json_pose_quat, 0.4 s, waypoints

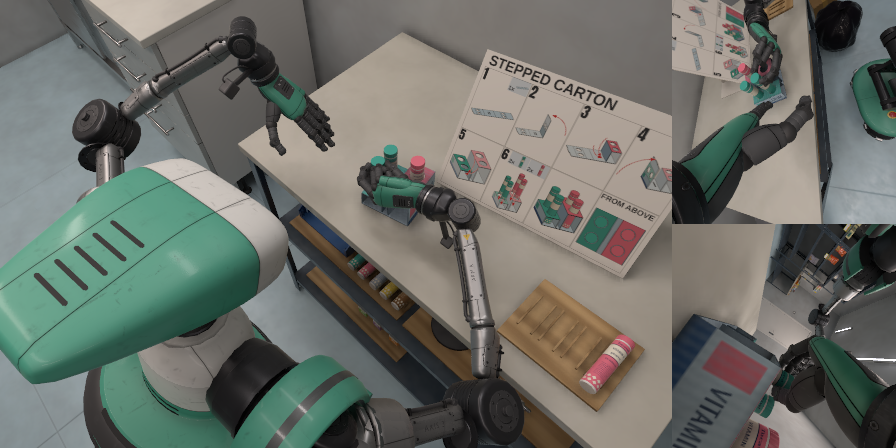R 568 61 111, 56 82 -10, -83 56 -2, 23, tips 15 27 124, 24 65 125, 6 65 125, -10 42 56, -22 42 51. L 489 259 162, -13 30 -94, -38 86 33, 62, tips 90 -72 73, 27 -144 97, 4 -153 102, -18 -144 98, -39 -125 83. Base. Camera 59 -368 878, 37 44 -82, 65 -75 -10
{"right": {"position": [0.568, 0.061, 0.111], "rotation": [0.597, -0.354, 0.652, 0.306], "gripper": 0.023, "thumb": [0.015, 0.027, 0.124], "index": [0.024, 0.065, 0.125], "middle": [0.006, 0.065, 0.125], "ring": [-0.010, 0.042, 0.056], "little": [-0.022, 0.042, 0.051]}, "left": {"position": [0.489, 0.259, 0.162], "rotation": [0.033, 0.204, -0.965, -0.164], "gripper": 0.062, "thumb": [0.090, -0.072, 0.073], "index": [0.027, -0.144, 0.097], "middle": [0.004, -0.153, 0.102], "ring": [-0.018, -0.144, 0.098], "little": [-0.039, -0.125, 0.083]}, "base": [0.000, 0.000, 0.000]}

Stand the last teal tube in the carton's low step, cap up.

{"right": {"position": [0.566, 0.060, 0.102], "rotation": [0.609, -0.350, 0.640, 0.311], "gripper": 0.008, "thumb": [0.019, 0.058, 0.112], "index": [0.021, 0.049, 0.120], "middle": [0.005, 0.051, 0.119], "ring": [-0.011, 0.043, 0.056], "little": [-0.021, 0.042, 0.051]}, "left": {"index": [0.027, -0.144, 0.096]}}
